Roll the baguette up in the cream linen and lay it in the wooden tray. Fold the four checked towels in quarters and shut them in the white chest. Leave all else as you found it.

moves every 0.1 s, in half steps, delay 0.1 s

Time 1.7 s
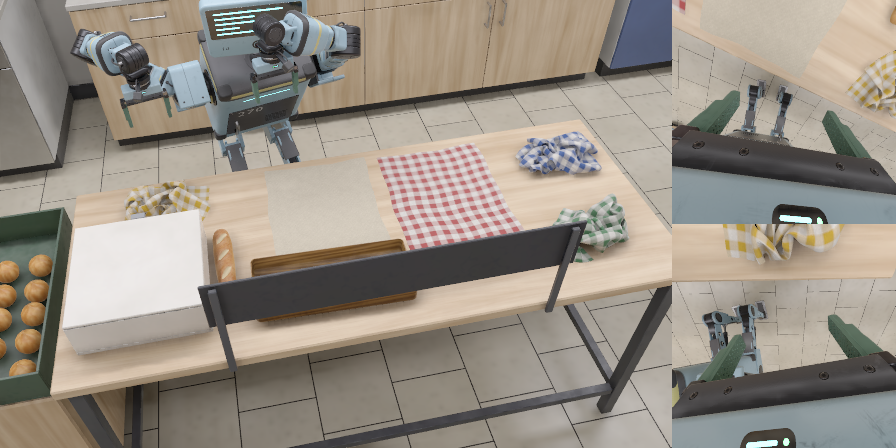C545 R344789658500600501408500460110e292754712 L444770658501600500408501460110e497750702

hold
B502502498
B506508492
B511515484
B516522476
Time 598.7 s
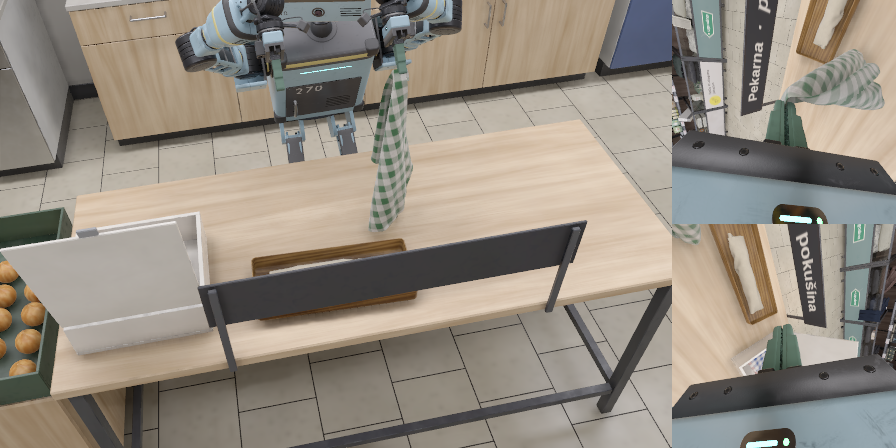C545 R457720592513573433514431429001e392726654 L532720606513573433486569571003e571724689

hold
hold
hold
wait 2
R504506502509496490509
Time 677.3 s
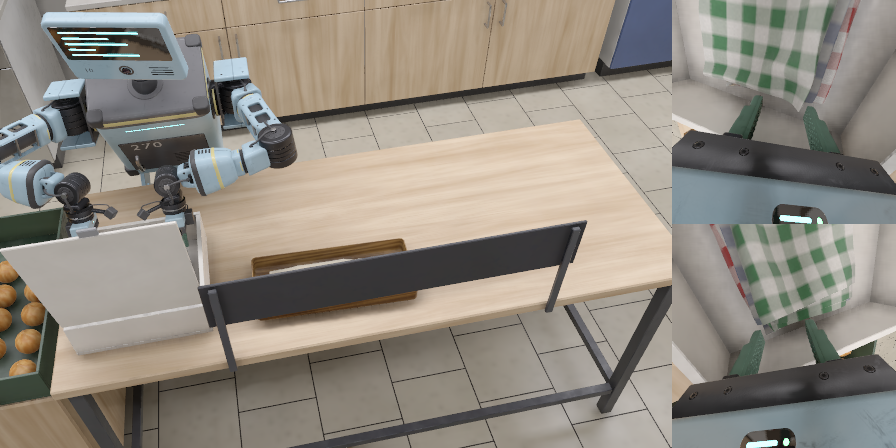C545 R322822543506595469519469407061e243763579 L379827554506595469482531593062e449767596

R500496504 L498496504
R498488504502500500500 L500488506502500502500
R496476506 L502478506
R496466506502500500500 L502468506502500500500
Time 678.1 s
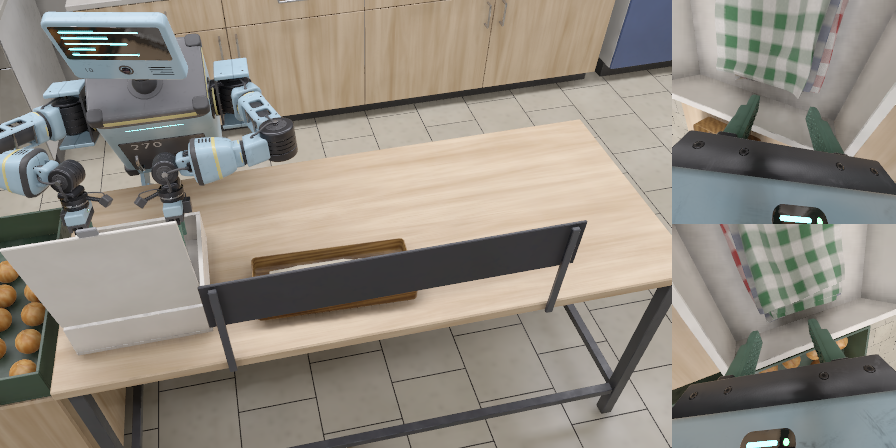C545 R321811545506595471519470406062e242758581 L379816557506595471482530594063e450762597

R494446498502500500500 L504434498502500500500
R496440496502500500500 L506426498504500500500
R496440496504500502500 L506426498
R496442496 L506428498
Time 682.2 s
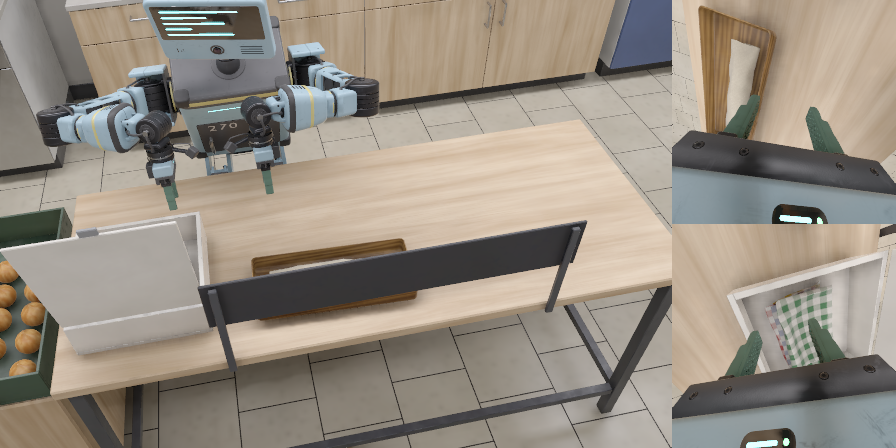C545 R379789565507596473517472406062e302750602 L440789578506597475479526594063e507749624

R493472474483524483500
R490466467483522483500
R486460461485522481503
R484456455485522481500
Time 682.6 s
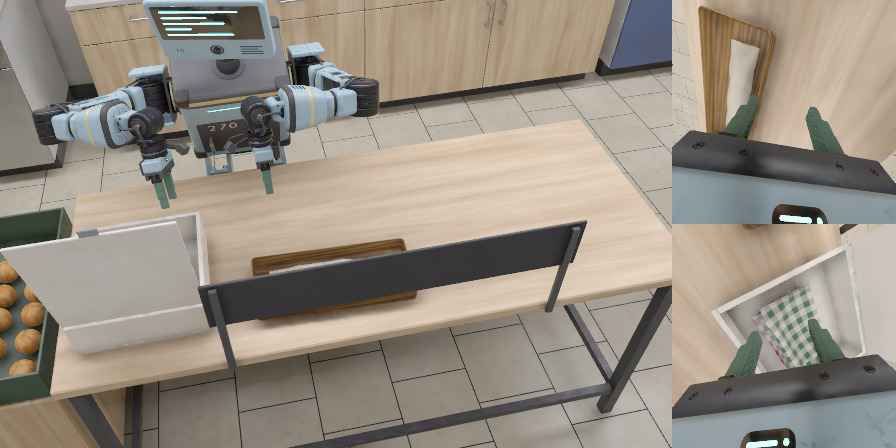C545 R378784559513590459497459409062e298750605 L440789579506597475479526594063e507749624

R483452451485524483500
R483448447485524483500e494492508
R483444447483522483500e496488508
R481446447483522483500e498490506
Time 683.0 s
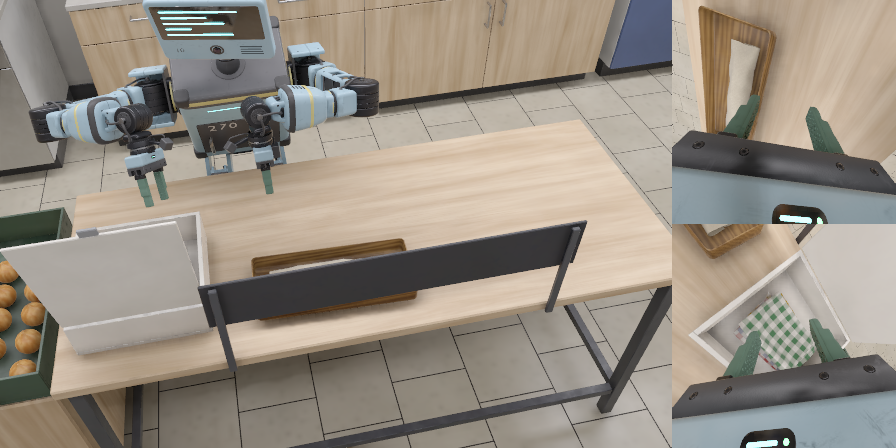C545 R375775550517584448478452415065e296750607 L440789579506597475479526594063e508749624

R481446445485524483500
R483448443485524483500
R485448445483522481500
R485452447483522481500
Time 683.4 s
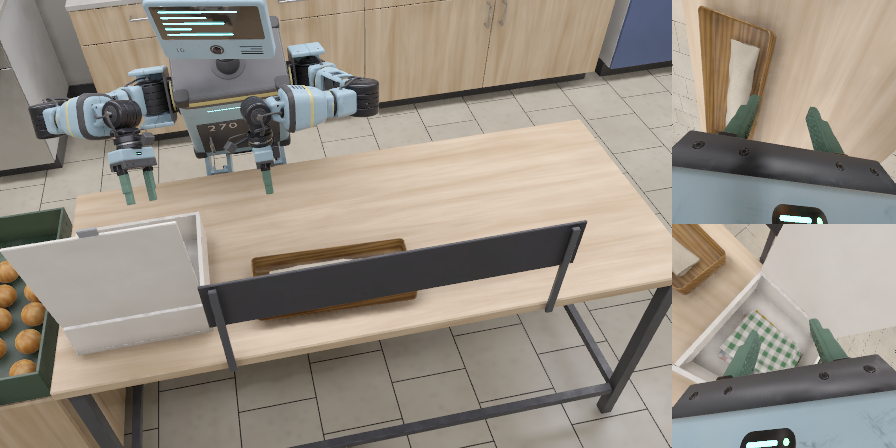C545 R371763538517575436457447427065e296748607 L440790579506597475479526594063e507749624

R487456451483522481500
R491458451483518479500
R495460450483512475500
R495460446484510471500e504502496
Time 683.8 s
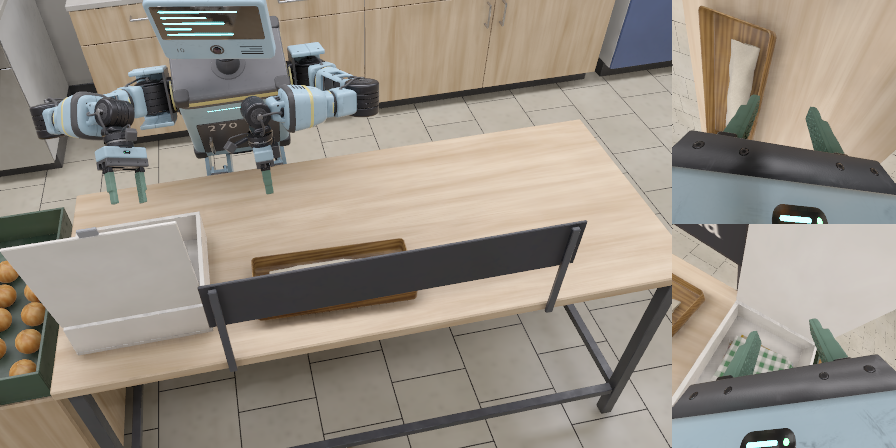C545 R368753527516564425439446442065e298747606 L440789579506597475479526594063e507749624

R495460444484510471500e506498496
R495456442483510473500e511504491
R497456440483508473500e515508487
R497460440484508471500e515510487
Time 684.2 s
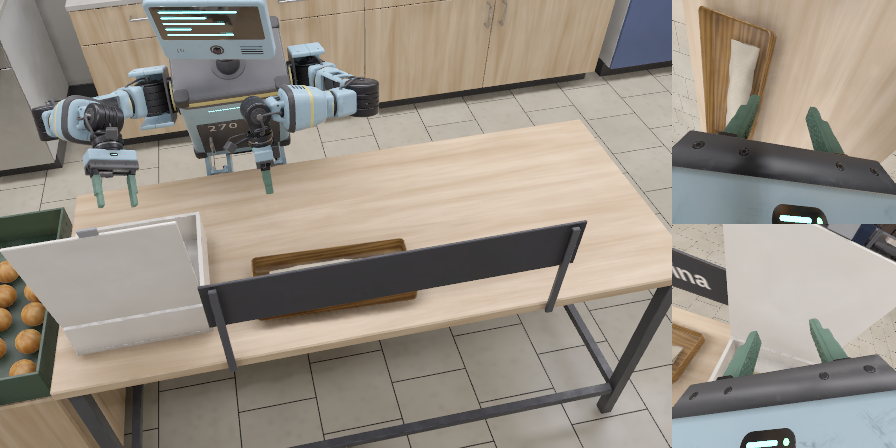C545 R367744515521550416424455453065e300748605 L440789579506597475479526594063e507749624

R495460440484510471500e519508485
R495458442481510473500e521504485
R497462446481508473500
R495466450484508471500
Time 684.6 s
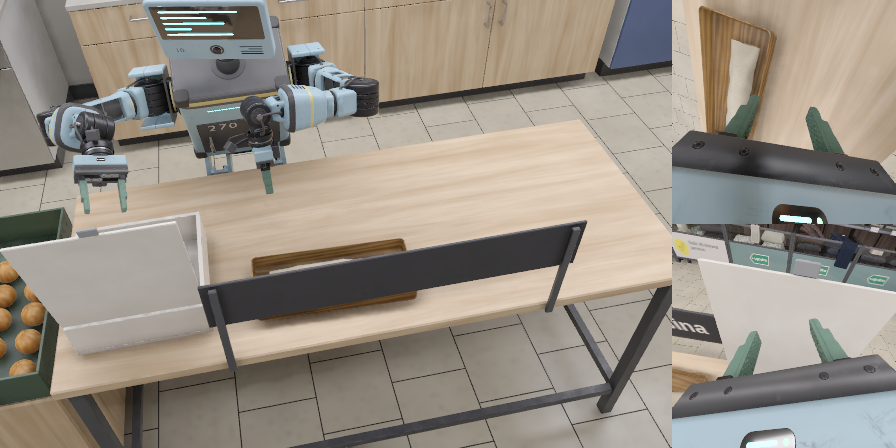C545 R366734500525533409412468465065e304749601 L440789579506597475479526594063e507749624

R497468454484510471500
R496472462483510473500
R498476470483508473500
R497482478484508471500
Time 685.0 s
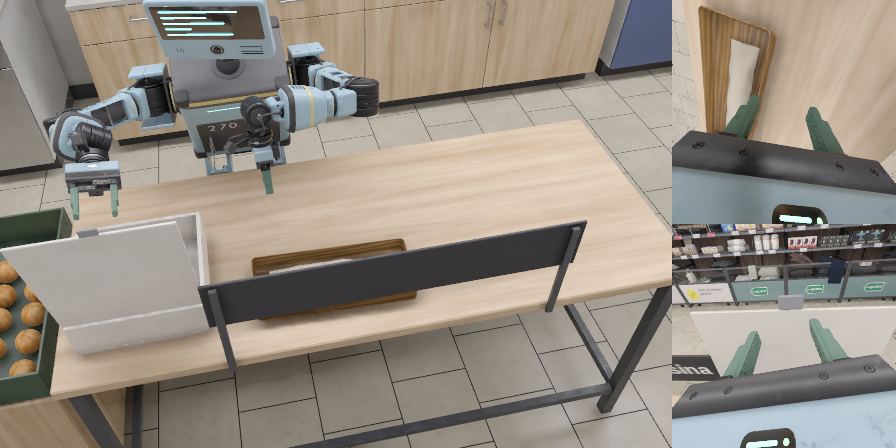C545 R365727490523516404405484474065e309752598 L440789578506597475479526594063e507749624

R499486486485508473500
R500492494491506483500
hold
hold
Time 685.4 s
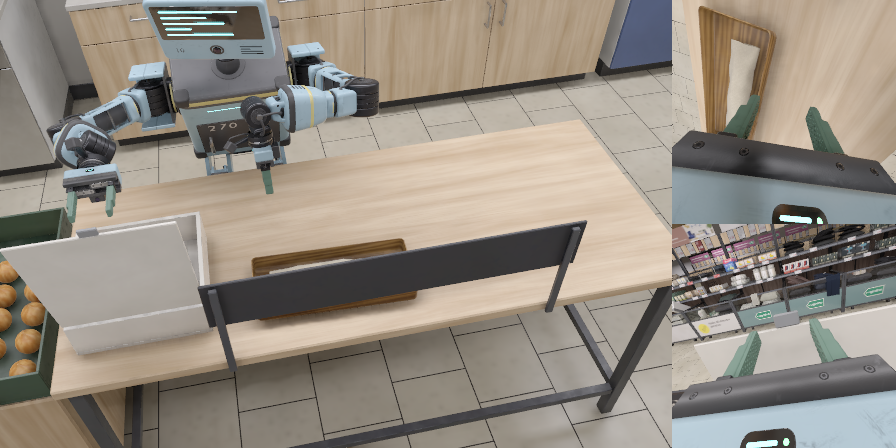C545 R365724486520503402402500480065e311755596 L440789578506597475479526594063e507749624

hold
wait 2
R498500500
R498500498
R498500498
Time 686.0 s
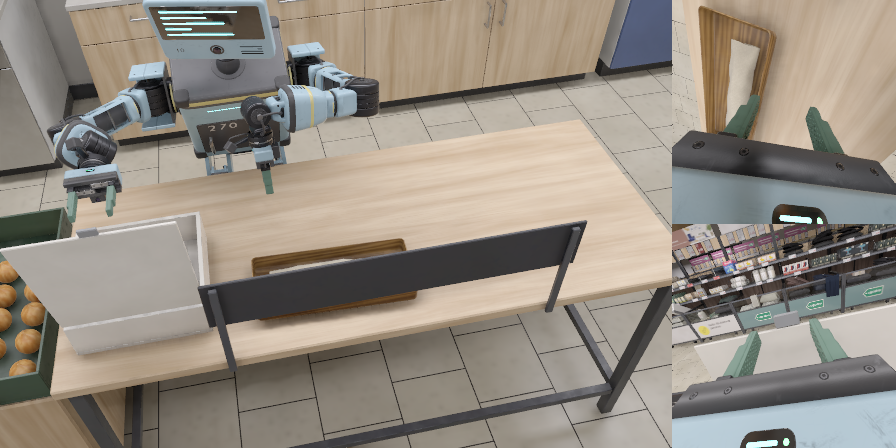C545 R365724486520502402402500480065e310756596 L440789579506597475479526594063e507749624

hold
hold
R500500492
R503500480
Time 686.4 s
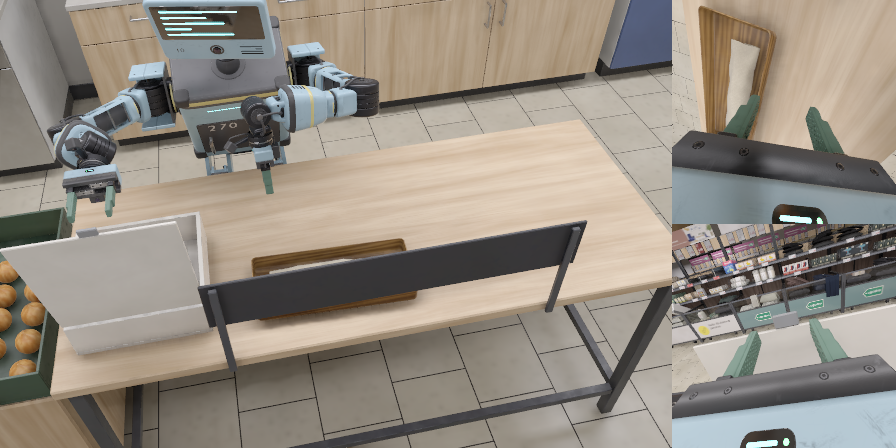C545 R365724486519502402402500481065e311756596 L440789579506597475479526594063e508749624

R506500466
R508500458e541490486
R506500454e547486487
R506498454e553486487
